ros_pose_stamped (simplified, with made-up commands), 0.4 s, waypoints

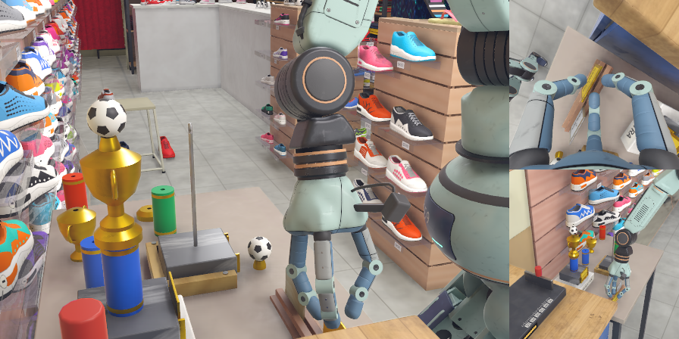R 283 376 60, -10 31 -95, 95 30 0, 25, tips 0 -21 147, 18 11 146, -18 11 146. Base. Camera 362 886 409, 2 -94 -34, -100 -2 0
pose: {position: {x: 0.2834, y: 0.3759, z: 0.0604}, orientation: {x: -0.585, y: -0.795, z: -0.095, w: 0.133}}
gripper: {position: 0.0252}
thumb: {thumb_x: 0.0000, thumb_y: -0.0206, thumb_z: 0.1468}
index: {index_x: 0.0176, index_y: 0.0106, index_z: 0.1465}
middle: {middle_x: -0.0176, middle_y: 0.0106, middle_z: 0.1465}
base: {forward: 0.0000, left: 0.0000, turn_left: 0.000}

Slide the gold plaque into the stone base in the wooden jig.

pose: {position: {x: 0.2837, y: 0.3760, z: 0.0515}, orientation: {x: -0.584, y: -0.795, z: -0.096, w: 0.132}}
gripper: {position: 0.0257}
thumb: {thumb_x: 0.0000, thumb_y: -0.0210, thumb_z: 0.1470}
index: {index_x: 0.0179, index_y: 0.0109, index_z: 0.1466}
middle: {middle_x: -0.0179, middle_y: 0.0108, middle_z: 0.1466}
